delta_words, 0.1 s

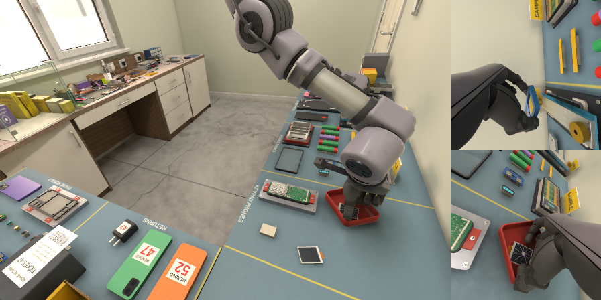R 268 453 339, -8 98 -20, 65 20 73, 25, tips 15 19 109, 23 74 110, 5 44 72, -11 41 64, -27 38 58. L 482 351 745, 73 64 24, -39 11 91, 27, tips 16 -17 124, 23 -74 126, 5 -45 62, -12 -43 56, -28 -40 51. Base. Camera 464, -6 57 82, 99 10 0

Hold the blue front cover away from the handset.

R up 9 cw 1 close 1t500500500i500500499m500500501r500499501l500500502 L close 15t504477495i498523494m500501501r500501501l500500500 B500500500
